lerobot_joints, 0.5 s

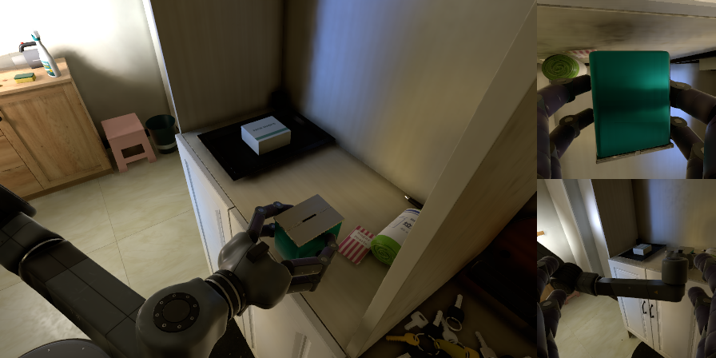R joints 7 25 9 122 112 -86 47, 533 -98 281, 2 100 -7, 99 -2 -14, 151, tips 22 -87 176, 22 87 176, -22 87 176, -22 -87 176. L joints 28 3 -23 64 -61 -81 -7, 792 355 79, 45 85 -28, -87 49 9, 67, tips 22 40 175, 22 -46 176, -22 -46 176, -22 39 175. Torso joints 845. Camera 799 31 498, -16 72 -67, 98 21 0
{"right_j1.pos": 6.7, "right_j2.pos": 24.6, "right_j3.pos": 9.0, "right_j4.pos": 121.7, "right_j5.pos": 111.9, "right_j6.pos": -86.2, "right_j7.pos": 47.4, "right_grip.pos": 100, "right_thumb_x.pos": 22.1, "right_thumb_y.pos": -87.4, "right_thumb_z.pos": 176.0, "right_index_x.pos": 22.1, "right_index_y.pos": 87.2, "right_index_z.pos": 176.1, "right_middle_x.pos": -22.1, "right_middle_y.pos": 87.2, "right_middle_z.pos": 176.1, "right_ring_x.pos": -22.1, "right_ring_y.pos": -87.2, "right_ring_z.pos": 176.1, "left_j1.pos": 28.2, "left_j2.pos": 3.3, "left_j3.pos": -22.7, "left_j4.pos": 64.0, "left_j5.pos": -60.5, "left_j6.pos": -80.8, "left_j7.pos": -7.2, "left_grip.pos": 44, "left_thumb_x.pos": 22.1, "left_thumb_y.pos": 39.8, "left_thumb_z.pos": 175.1, "left_index_x.pos": 22.1, "left_index_y.pos": -46.2, "left_index_z.pos": 175.8, "left_middle_x.pos": -22.1, "left_middle_y.pos": -46.3, "left_middle_z.pos": 175.7, "left_ring_x.pos": -22.1, "left_ring_y.pos": 39.4, "left_ring_z.pos": 175.3, "t1.pos": 844.9}

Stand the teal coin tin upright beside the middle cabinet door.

{"right_j1.pos": 6.6, "right_j2.pos": 24.6, "right_j3.pos": 9.0, "right_j4.pos": 121.8, "right_j5.pos": 111.9, "right_j6.pos": -86.2, "right_j7.pos": 47.4, "right_grip.pos": 100, "right_thumb_x.pos": 22.1, "right_thumb_y.pos": -87.4, "right_thumb_z.pos": 176.0, "right_index_x.pos": 22.1, "right_index_y.pos": 87.2, "right_index_z.pos": 176.1, "right_middle_x.pos": -22.1, "right_middle_y.pos": 87.2, "right_middle_z.pos": 176.1, "right_ring_x.pos": -22.1, "right_ring_y.pos": -87.2, "right_ring_z.pos": 176.1, "left_j1.pos": 27.5, "left_j2.pos": 3.4, "left_j3.pos": -23.1, "left_j4.pos": 62.0, "left_j5.pos": -61.0, "left_j6.pos": -79.9, "left_j7.pos": -4.4, "left_grip.pos": 34, "left_thumb_x.pos": 22.1, "left_thumb_y.pos": 20.1, "left_thumb_z.pos": 170.4, "left_index_x.pos": 22.1, "left_index_y.pos": -10.7, "left_index_z.pos": 167.3, "left_middle_x.pos": -22.1, "left_middle_y.pos": -10.4, "left_middle_z.pos": 166.6, "left_ring_x.pos": -22.1, "left_ring_y.pos": 6.3, "left_ring_z.pos": 165.7, "t1.pos": 845.1}
